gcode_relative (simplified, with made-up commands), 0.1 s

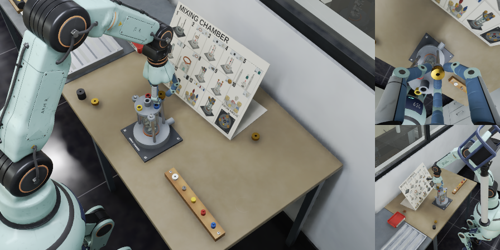R 425 104 185, 0 0 -100, 15 -99 0, 28, tips 0 -22 146, 19 11 147, -19 11 146. Base. Camera -9 -684 1235, 33 49 -81, 82 -57 -1

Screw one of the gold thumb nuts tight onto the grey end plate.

G91 G1 X0.0 Y0.0 Z0.0 A0.3 B0.2 C11.7 S29.5
